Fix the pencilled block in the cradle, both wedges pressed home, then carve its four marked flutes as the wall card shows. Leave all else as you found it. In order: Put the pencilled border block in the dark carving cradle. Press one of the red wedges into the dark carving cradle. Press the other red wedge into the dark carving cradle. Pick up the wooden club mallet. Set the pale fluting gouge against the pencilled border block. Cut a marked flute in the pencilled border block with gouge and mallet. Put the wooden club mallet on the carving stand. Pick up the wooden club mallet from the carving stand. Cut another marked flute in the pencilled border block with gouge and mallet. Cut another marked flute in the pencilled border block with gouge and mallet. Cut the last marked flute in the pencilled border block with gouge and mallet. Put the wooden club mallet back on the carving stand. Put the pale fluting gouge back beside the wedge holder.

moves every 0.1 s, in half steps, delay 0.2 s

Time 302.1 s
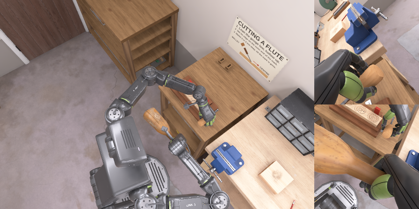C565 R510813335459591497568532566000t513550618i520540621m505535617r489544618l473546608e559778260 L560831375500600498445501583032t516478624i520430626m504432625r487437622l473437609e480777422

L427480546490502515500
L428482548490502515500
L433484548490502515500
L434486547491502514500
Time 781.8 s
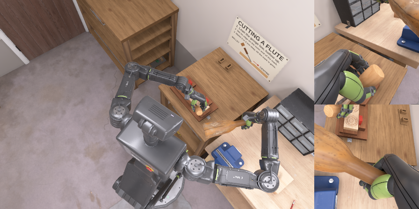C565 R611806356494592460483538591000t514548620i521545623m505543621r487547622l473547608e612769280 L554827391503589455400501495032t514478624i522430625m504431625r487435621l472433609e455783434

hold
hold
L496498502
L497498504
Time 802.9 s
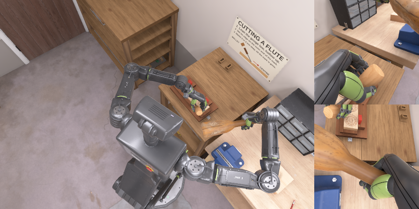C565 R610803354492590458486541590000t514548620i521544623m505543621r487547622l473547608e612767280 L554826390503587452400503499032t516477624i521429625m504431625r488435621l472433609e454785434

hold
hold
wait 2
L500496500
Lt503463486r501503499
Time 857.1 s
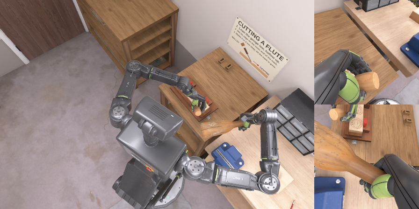C565 R607805354491591459481539590000t514550619i521547624m505536618r487547622l473548608e612767278 L554825387499578437407476471028t491476620i522437624m505431625r488427622l473429609e458779434

L496504497
hold
hold
hold
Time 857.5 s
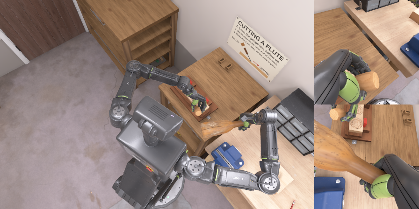C565 R607805354491591459481539590000t514550619i521547624m505536618r487547622l473548608e612767278 L554825387500577437407476471028t492477620i521436624m505431625r488427622l473430609e458780434

L500492500
L502490499
L502494499
L500502500t511467490i499514495r501504500
hold
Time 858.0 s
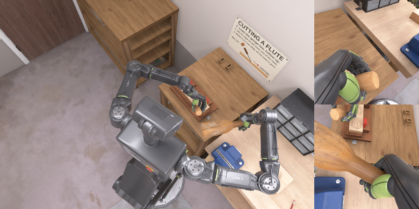C565 R607805354491591459481539590000t514550619i521547624m505536618r487547622l473548608e612767278 L555824387499577437407476471028t492477620i521436624m505431625r488427622l473430609e459779434

hold
hold
L497494499
L498492501r500505499l500504500
L497496499
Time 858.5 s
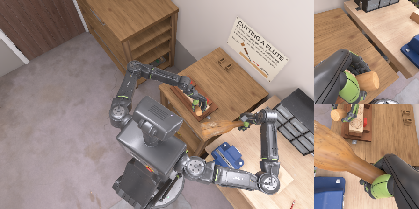C565 R607805354491591459481539590000t514550619i521547624m505536618r487547622l473548608e612767278 L555825387500577437407476471028t491477620i521436624m505431625r488427622l473430609e459780434

Rt516536472i497470481 L497502499
L497504499
hold
hold
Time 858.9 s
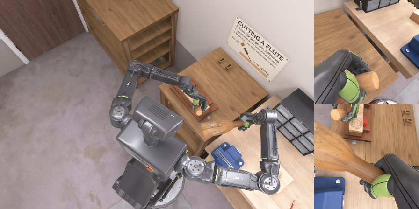C565 R607805354491591459481539590000t514550619i521547624m505536618r487547622l473548608e612767278 L555825388500577437407476471028t491477620i521436624m505431625r488427622l473429609e459780434

hold
L496494500
L495490498
L495494498
L495502498
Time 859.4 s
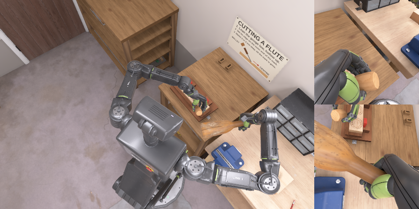C565 R607805354491591459481539590000t514550619i521548624m505536618r487547622l473548608e612767278 L555825388499578437407476471028t491477620i521436624m505431625r488427622l473429609e459780434

hold
hold
hold
L496492497
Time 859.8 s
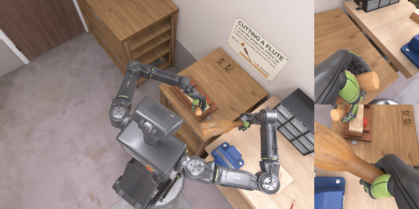C565 R607805354491591459481539590000t514550619i521548624m505536618r487547622l473548608e612767278 L555825388500578437407476471028t491477620i521436624m505431625r488427622l473429609e459780434

L496486497
L495492498
L495504498
hold
hold
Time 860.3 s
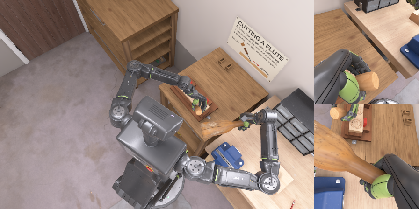C565 R607805354491591459481539590000t514550619i521548624m505536618r487547622l473548608e612767278 L555824387500577437407476471028t490477620i521436624m505431625r488427622l473429609e459779434

hold
L497492499
L497486499
L497492499
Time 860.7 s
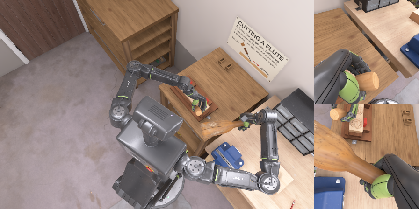C565 R607805354491591459481539590000t514550619i521548624m505536618r487547622l473548608e612767278 L555825387500578437407476471028t491477620i521436624m505431625r488427622l473429609e458780434

L497504499
hold
hold
hold
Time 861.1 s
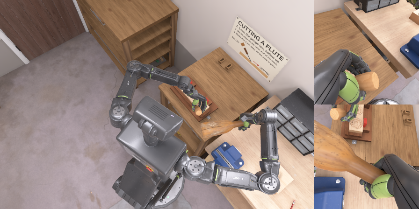C565 R607805354491591459481539590000t514550619i521548624m505536618r487547622l473548608e612767278 L555824387500577437407476471028t491477620i521436624m505431625r488427622l473429609e459780434

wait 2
L496500502
L496500505
hold
L496498502
hold
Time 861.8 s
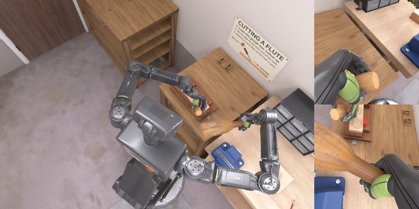C565 R607805354491591459481539590000t514550619i521548624m505536618r487547622l473548608e612767278 L555825388500577437407476471028t491477620i521436624m505431625r488427622l473429609e458780434

hold
L497494499500496496500
L499490498501492493500
L499492498501492493500e496490502
L499498498502492495500e498494501
